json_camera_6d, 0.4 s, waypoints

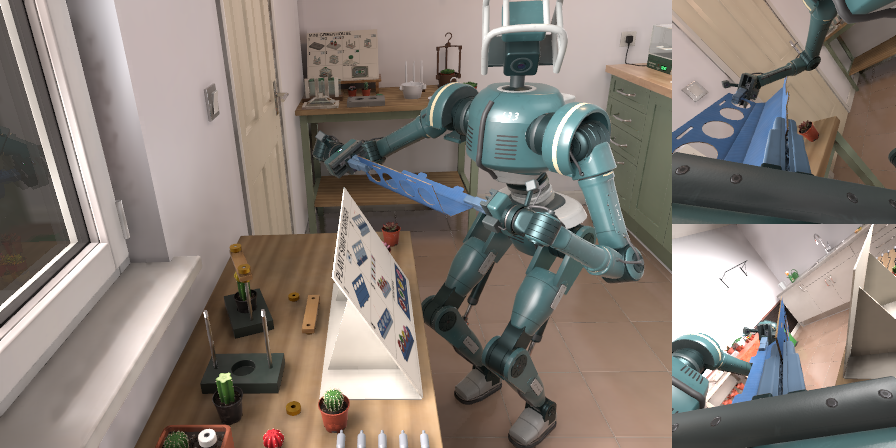R 80 -152 1414, 54 32 -77, -73 64 -25, 1. L 328 -56 1312, -55 -32 77, 53 58 62, 1. Base. Camera 1475, -6 -91 -41
{"right": {"position": [0.080, -0.152, 1.414], "rotation": [-0.416, -0.698, -0.583, -0.728, 0.640, -0.246], "gripper": 0.001}, "left": {"position": [0.328, -0.056, 1.312], "rotation": [0.643, -0.751, 0.149, 0.530, 0.577, 0.621], "gripper": 0.001}, "base": [0.000, 0.000, 0.000]}

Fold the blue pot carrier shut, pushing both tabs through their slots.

{"right": {"position": [0.092, -0.168, 1.416], "rotation": [-0.119, -0.886, -0.448, -0.835, 0.334, -0.437], "gripper": 0.000}, "left": {"position": [0.320, -0.058, 1.304], "rotation": [0.516, -0.856, 0.013, 0.653, 0.403, 0.641], "gripper": 0.000}, "base": [0.000, 0.000, 0.000]}
